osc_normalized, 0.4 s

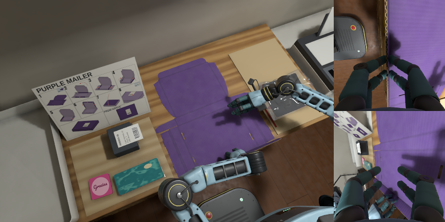R 552 -88 123, 11 77 -62, 0 -63 -78, 34, tips 18 -25 131, 19 25 131, -19 26 131, -19 -25 131. L 368 2 32, 23 0 -97, 97 -2 23, 0, tips 19 3 130, 19 -10 130, -19 -9 130, -19 4 129. Base. Camera 320 331 1030, 35 -14 -93, -39 -92 0

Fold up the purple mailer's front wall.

[0.072, -0.107, -0.009, 0.000, 0.000, 0.000, 0.40, 0.000, 0.000, 0.000, 0.000, 0.000, 0.000, 0.000, 0.000, 0.000, 0.000, 0.000, 0.000, -0.023, 0.002, 0.048, 0.000, 0.031, 0.010, 0.99, 0.000, 0.000, 0.000, 0.000, 0.000, 0.000, 0.000, 0.000, 0.000, 0.000, 0.000, 0.000, 0.000, 0.000, 0.000]
